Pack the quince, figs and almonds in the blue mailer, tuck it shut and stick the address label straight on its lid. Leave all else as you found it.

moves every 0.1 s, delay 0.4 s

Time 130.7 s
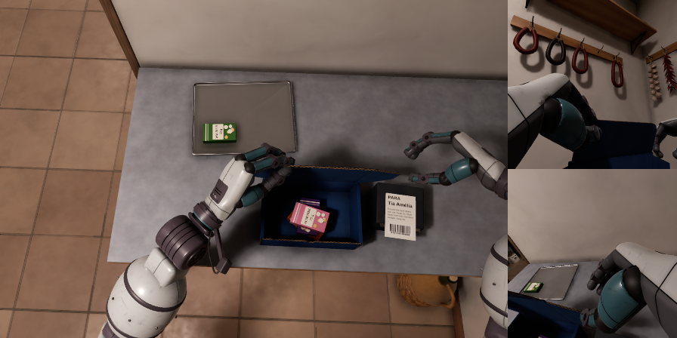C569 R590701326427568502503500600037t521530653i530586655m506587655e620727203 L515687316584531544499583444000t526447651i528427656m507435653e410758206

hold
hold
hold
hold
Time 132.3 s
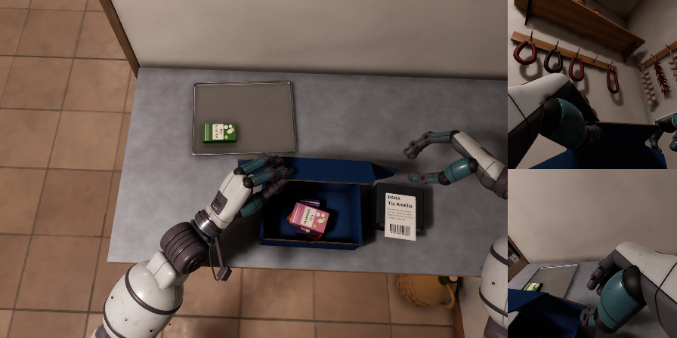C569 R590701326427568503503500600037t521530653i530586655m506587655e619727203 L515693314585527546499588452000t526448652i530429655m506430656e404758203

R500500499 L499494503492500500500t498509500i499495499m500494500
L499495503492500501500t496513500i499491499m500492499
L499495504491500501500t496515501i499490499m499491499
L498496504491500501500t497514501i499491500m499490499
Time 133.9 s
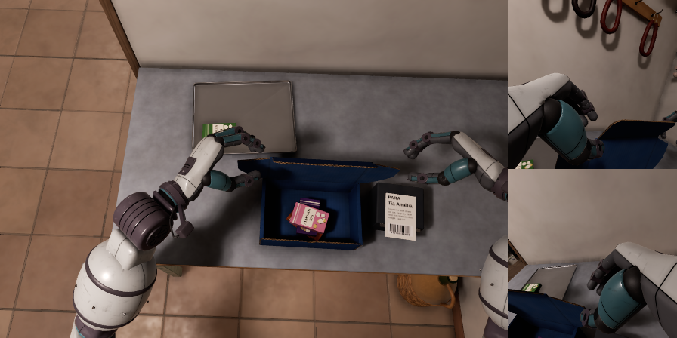C569 R590702326427568504505500600037t521530653i530586655m506587655e620728202 L499691322582554518495538408036t522470653i530414654m506414654e404744212

L485511512489498506500
L490508508492499504500
L495504504
L499500501499500501500
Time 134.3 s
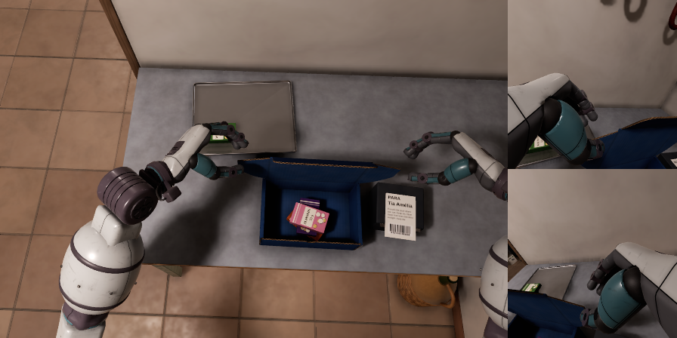C569 R590702326427568504505500600037t521530653i530586655m506587655e620728202 L490698328577564504494513401036t522470653i530414654m506414654e403735216

L500500500
hold
hold
hold
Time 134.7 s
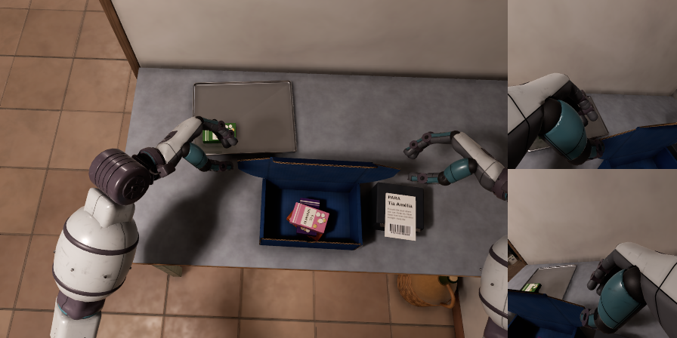C569 R590702326427568504505500600037t521530653i530586655m506587655e620728202 L485702331573568496495500400036t522470653i530414654m506414654e404729219

R500499499 L500500499
hold
hold
hold
R494505497502501500500t500502500i500498500m500498500 L505506496502500500500t500498500i500501500m500502500
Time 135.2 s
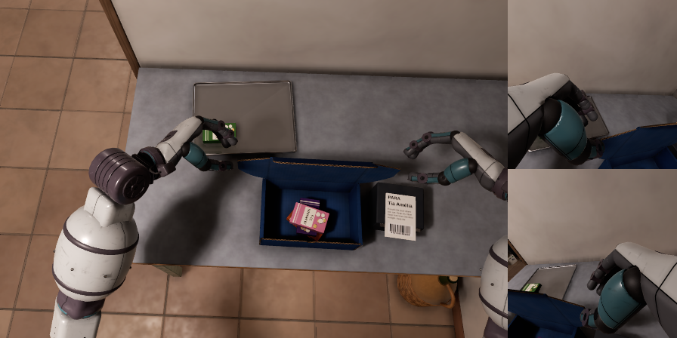C569 R590702326427568504505500600037t521530653i530586655m506587655e620728202 L485702331573568496495500400036t522470653i530414654m506414654e404728219

R487510494504501500500t500505500i500495500m500494500 L511511492505500500500t500494500i500504500m500505500
R483515496i500492500 L516515493i500508500e498515494
R483516499t500505500i500495500m500495500 L518515497i500506500m500505500e503510497
R483517502t500504500i500495500m500495500 L517515500t499497500i500504500m500505500e506508499
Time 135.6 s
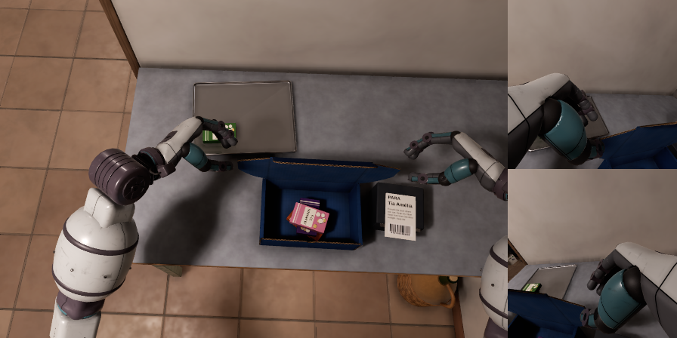C569 R590701326427568504505499600037t521530653i530586655m506587655e620728202 L485702331573568497495500400036t522470653i530414654m506414654e404729219

R486515502t500504500i500497500m500495500 L515514500t499497500i500504500m500505500
R492508501t500501500i500499500m500499500 L509509500t500497500
R498501500501500500500t500505499i500496499m500498499 Li500501500m500501500
Rt500501500i500499500m500499500 Lt501491498i500505499m500503499
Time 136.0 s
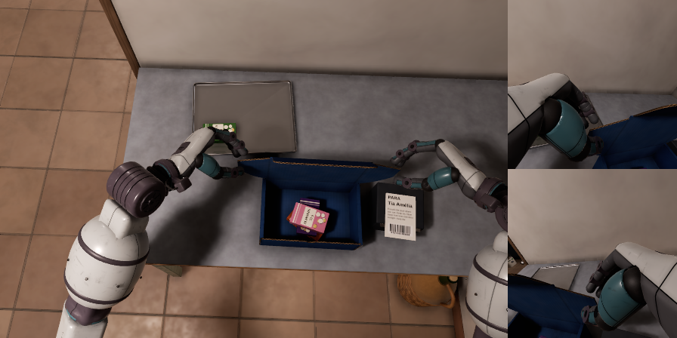C569 R583708325427568507506496600024t522535653i530579655m506580655e619736199 L492708329573568499495504400024t522465653i530421654m506419654e404734217

Rt500502500i500498500m500499500 Lt500499500i500500501m500501500
R500501500t500499500i500500501 Lt500497499i500503499m500502499
Rt500503500i500497500m500496500 Lt499502501i500500501m500502500
Rt500504500i500495500m500495500 Lt500498501i500505500m500504501
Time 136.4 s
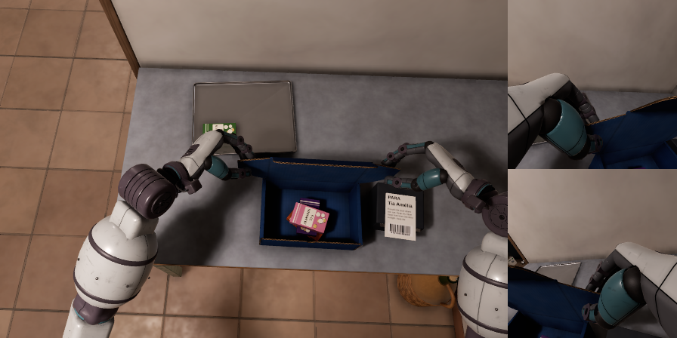C569 R580711325427568507506495600017t522539653i530576654m506577654e618738199 L495711329573568499495504400018t522462653i530424654m506423654e406736217

Ri500494500m500495500 Lm500504501
Rt499504500i500495500m500495500 Lt500496500i500506500m500505500
Rt499504500i500494500m500495500 Lt500495500i500506500m500506500
Rt500504500i500494500m500495500 Lt500495500i500506500m500506500
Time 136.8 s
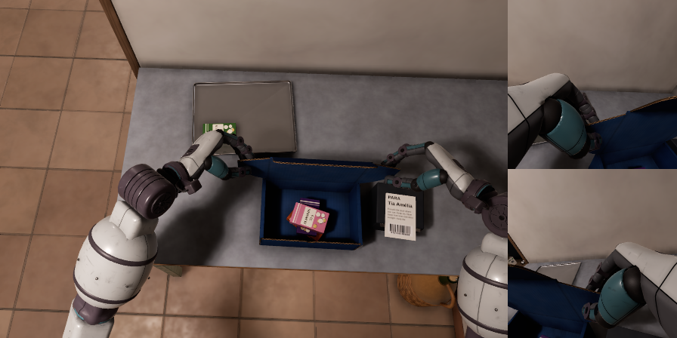C569 R580711325427568507506495600014t522540653i530574655m506575655e618739199 L495711329573568499495504400012t522459653i530426655m506426654e406736217

Rt500504500m500495500 Lt500495500m500505500
Rt500501500m500499500 Lt500496499i500504499m500501499
Rt501507497i500494497m500498498 Lt501489496i499507497m500502498
Rt502515494i499490495m500497497 Lt502482493i499512495m500505497
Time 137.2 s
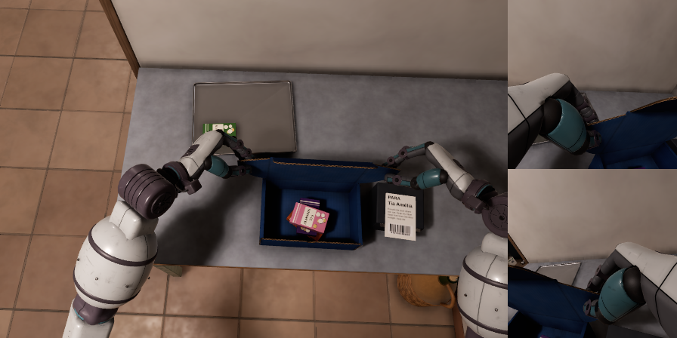C569 R580711325427568507506495600003t521545653i530568655m506568655e618739199 L495711329573568499495504400002t522454653i530432655m506432655e406736217

Rt502519493i499487494m500495497 Lt502481493i499512495m501506497
Ri499488495 L500500499500499500500t502481493i500513495m501507497
R500500498499504500500 L500500497499496500500
R500500495498508501500 L500500495498492499500
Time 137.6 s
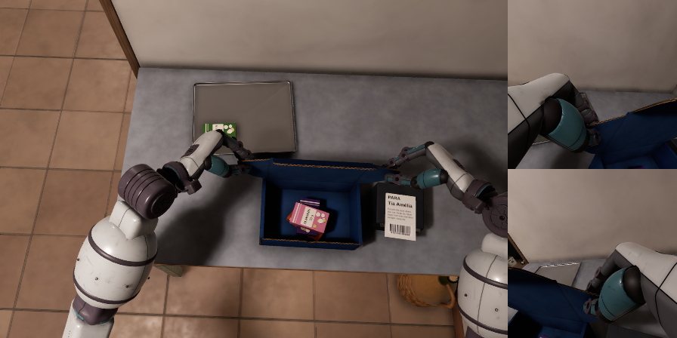C569 R580711325427568507506495600000t521546653i530565655m506566654e618739199 L495711329573568499495504400000t522453653i530434655m506433655e405736217

R499500491497512501500 L500500492497487499500
R498501489496516501500 L501501489496484499500
R496501489496518502500 L502501488496483499500
R495501489496518502500 L504501488496482499500
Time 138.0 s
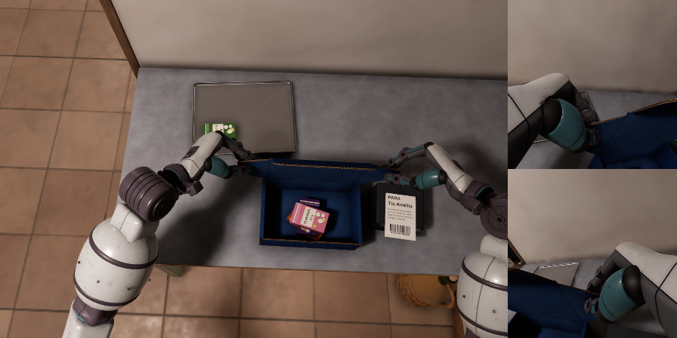C569 R579711325427568509510496599000t521548652i529565654m506566654e618739198 L495711328573568502499503400000t522452653i531435655m506434654e405736217

R494501489496517502500 L506501489495482499500
R492501490496517503500m500493497e502507492 L507502489495482498500
R490501491496518503500 L509502489496482498500
R489501491496518503500 L510502489496482498500
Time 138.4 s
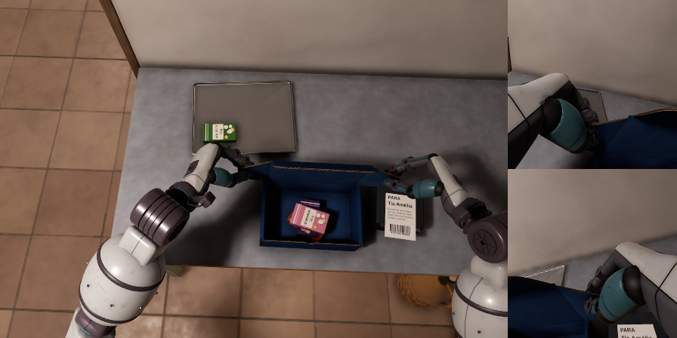C569 R579711321430567523533502594000t520548652i529565654m506568654e622744192 L495712324572567516523498403000t521452653i531436655m506433655e403740214

R488501492496518503500 L511502490496482497500
R488501493497517503500 L512502491496483497500
R487502494497517503500 L513502492496483498500e522499508
R487502494497518504500 L514502492497482497500e523499508
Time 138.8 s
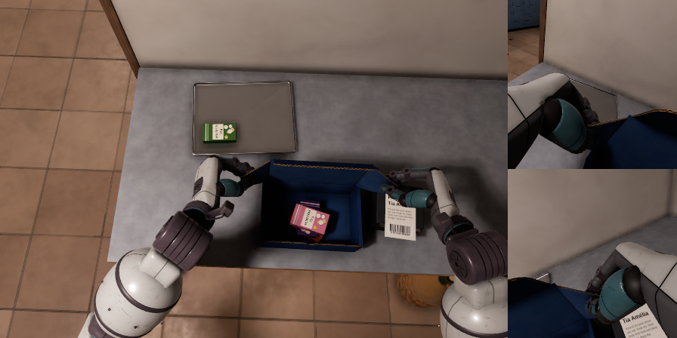C569 R577711317435566538557508582000t520548652i529565654m505567654e623748189 L497712320568566532549492413000t521452653i531435655m506433655e406743214

R486503494499518504500 L514503492499482497500
R486503493501517504500 L514504491500482497500
R485504494501517504500 L514504491501483496500
R485505495502517504500 L515505492501483495500e526503503
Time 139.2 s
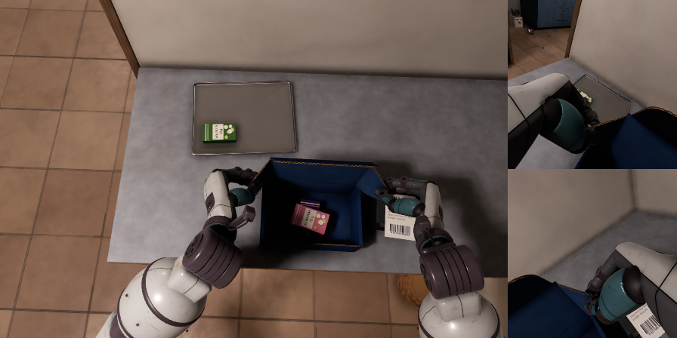C569 R573711314444565552576515563000t521547652i529565654m505566654e619751190 L500712317561565546570485430000t522453653i531435655m506434654e414744216

R484506495503517504500 L515506493503483495500e520498504
R485507494504517505500 L515507492504484495500e514495504
R485508494507515505500 L515508491506485494500e514502501
R486510493510513505500 L514510490509487494500e515511496
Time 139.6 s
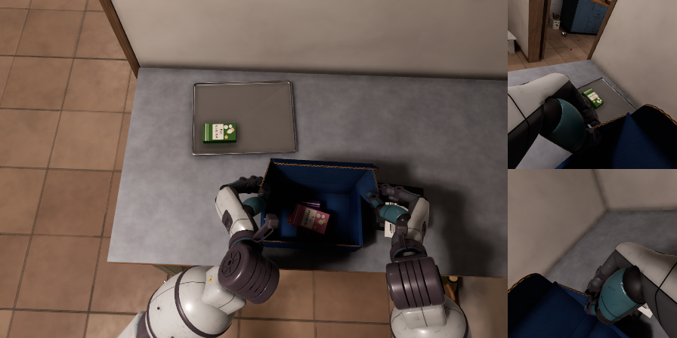C569 R569712311456561567589519541000t521547653i529565654m505566654e612755192 L504712314550560562585481451000t522453653i531435655m506434654e425746218

R489514491513508504500e493525482 L511513489513492495500
R492516489517503503500e502529471 L508516488515497495500e498531482
R494518489518500501500e508531464 L505517487515501496500e491533479
R496518490518498499500e510528461 L504518488515502498500e486528480
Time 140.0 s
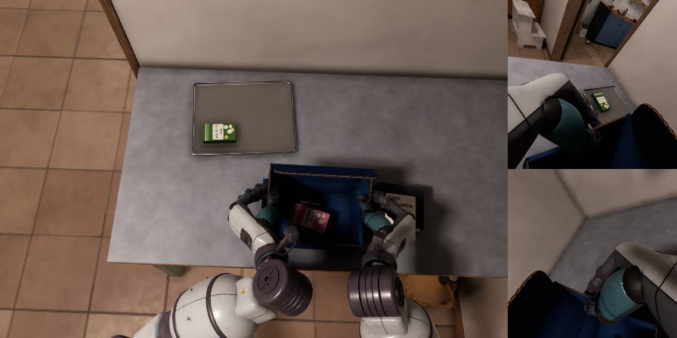C569 R565713308471551581596522520000t521546653i529566655m505567654e604760194 L507714311536551578593477472000t522454653i531435655m506433654e431746219

R498518491518497497500e512524459 L502518490515503501500e485528478
R499518492518496496500e515520459 L500518491514505503500e487531474
R500516493515495495500 L499516493512506504500e487529474
R501513495512494495500 L498514495510506505500e483519480
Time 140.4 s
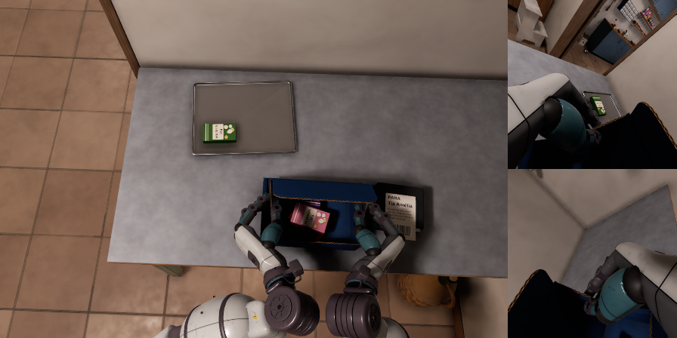C569 R564718304477529593597519518000t521546653i529566655m505568654e604771183 L509719306532531589594479473000t522453653i531434655m506432655e431756213

R501510497509494495500 L499510497507505504500
R500507499506496497500 L500508498504504503500
R500504500503497498500 L501505500502503501500
hold
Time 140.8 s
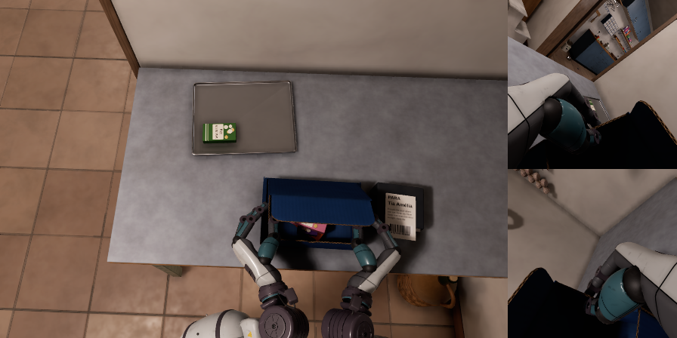C569 R564724300475509596597507524000t521547653i529566655m505567654e610779167 L507724302535516592594490466000t522453653i531434655m506433655e426768203

Lt503481493i498514494
hold
Lt502485495i499511496m500505498
Lt501495499i500504499m500502499
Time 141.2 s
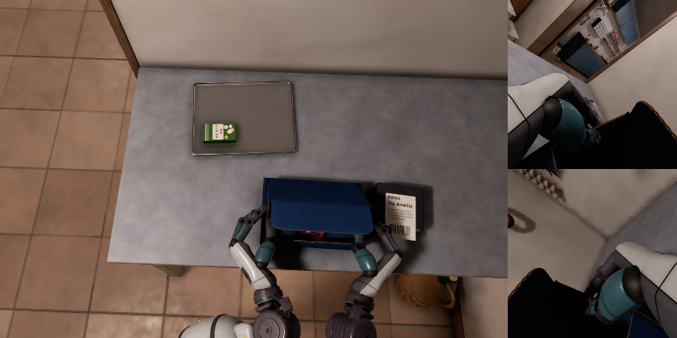C569 R565726299472504596596501528000t521547653i529566655m505567654e614781160 L507726301537511592593495463000t522453653i531434655m506433655e421770200

Rt500518494m501495498 L502501501t500501500i501500500m500499500
L502502501i500499500
Lm500499500
Lt500500499i500499500m500499500
L501501501t500503500i500498500m500497500
L500500501t500507500i500492499m500492500
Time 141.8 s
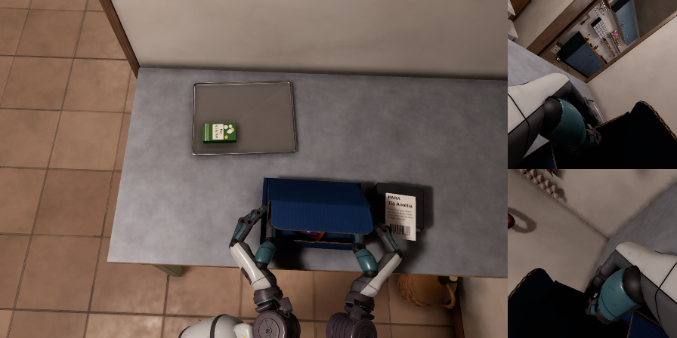C569 R565726299471503596596501529000t521547653i529566655m505567654e615781160 L507726301538511592593495463001t522455654i531433655m506432655e421770200

Lt500510500i500486498m500488499
L500499501t500511500i499483497m500489499
L500498499t500511500i499486499m500489500
L500492492500502501500t500511500i499491501m500490500
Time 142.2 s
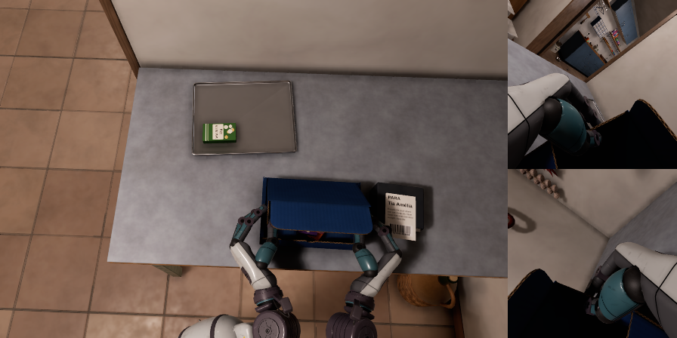C569 R565726299471503596596501529000t521547653i529566655m506567654e615781160 L507726301538511592592495462005t522456653i531431656m506430655e421770200

L498485484499504502500t500511500i500493501m500490500e489495502
L493478481499508505500t500511500i500493501m500490500e477488503
L490474483498512509500t500507500e467483503
L490473486497514510500t500502500e463478503
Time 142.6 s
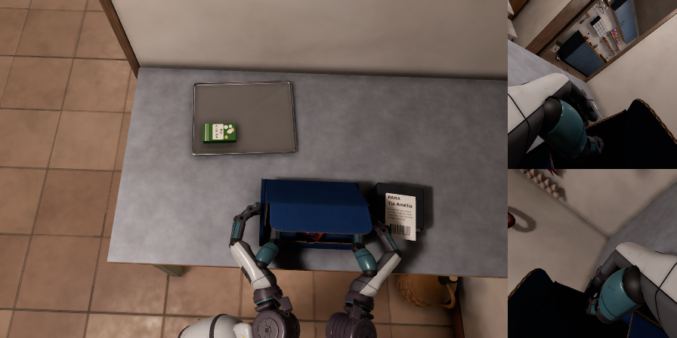C569 R565726299471504596596501529000t521547653i529566655m506567654e614781160 L507725301538511592592495462032t522468653i530414653m506417654e421770200

L492474487497515510500e463475504
L495474490497516511500e465473505
L497475493497516511500e469471506
L500476496497515510500e473469507
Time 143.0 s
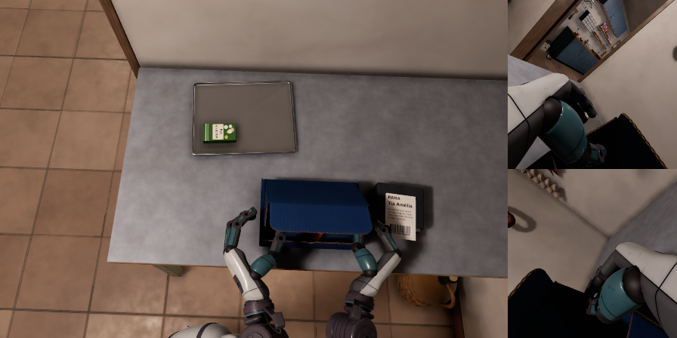C569 R565726299471504596596501529000t521547653i529566655m506567654e615781160 L505717294547516587588502452054t521480653i530405655m506405654e412766201

L503478498497515510500e476469507
L506479500497516511500e480468508
L508480502497516511500e484468510
L511481504497516510500e489468511
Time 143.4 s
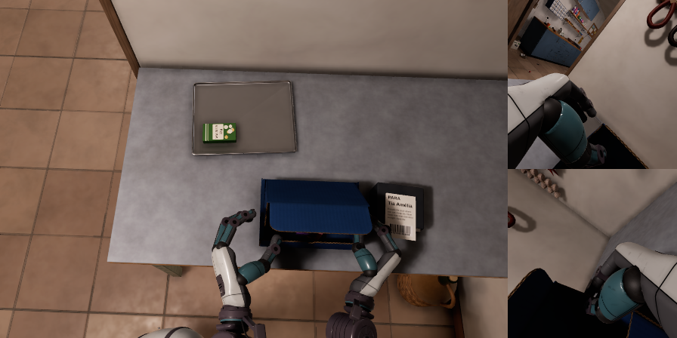C569 R565726299471504596596501529000t521547653i529566655m506567654e615781160 L504706288562529573574512433055t522480653i530405655m506404654e398755203

L515482507497516510500e494468512
L518484510497515510500e500468514
L521487511497515510500e505469515
L525489513497515510500e510470517
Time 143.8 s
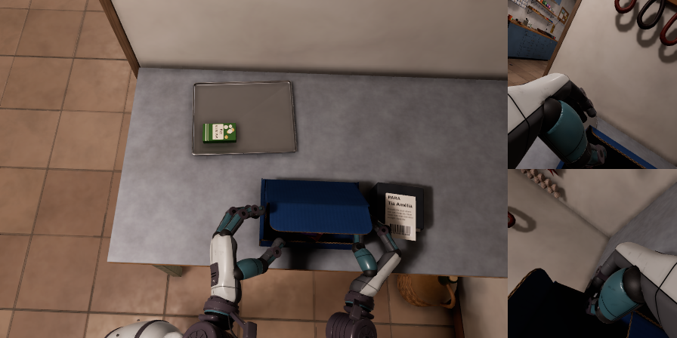C569 R565726299471504596596501529000t521547653i529566655m506567654e614781160 L507698287571542557554519418055t522479653i530405655m506404654e389741206

L528490515498515510500
L533493516498515510500
L536496518497515510500
L540499520497515510500e534472520
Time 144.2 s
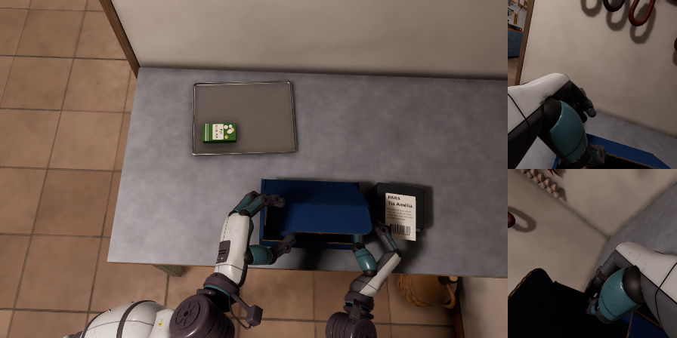C569 R565726299471504596596501529000t521547653i529566655m506567654e614781160 L515692290574556538531521407055t522479653i530405655m506404654e389728212

L543502520498515510500
L541507517498513509500
L536514512498511508500
L521520501501506504500
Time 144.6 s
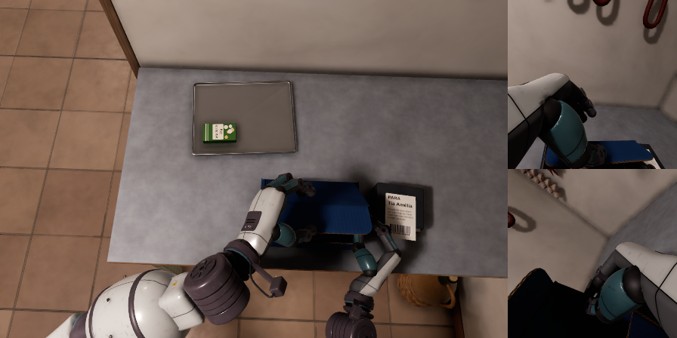C569 R565726299471504596596501529000t521547653i529566655m506567654e614781160 L528690296571568518506520402055t522479653i530405655m506404654e398716221

L507525491505501501500
L499529490507500499500e487521493
L499530494507500499500t499501500
L500530501507500499500
